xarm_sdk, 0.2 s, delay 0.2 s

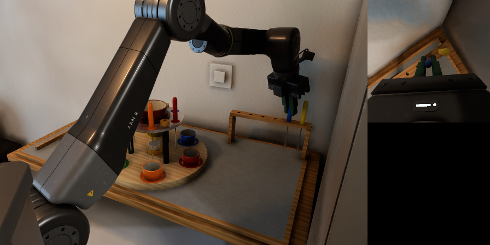R 391 -657 166, 11 -32 -94, -94 -33 0, 13. Base. Camera -337 -146 511, 88 -21 -42, -23 -97 -1
arm.set_servo_cartesian([391.4, -656.8, 165.9, -180.0, -20.1, -70.6])
arm.set_gripper_position(97)
base.move(0.0, 0.0, 0.0)

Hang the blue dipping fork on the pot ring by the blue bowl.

arm.set_servo_cartesian([390.6, -656.9, 204.3, -180.0, -20.0, -70.6])
arm.set_gripper_position(64)
base.move(0.1, 0.1, 0.0)
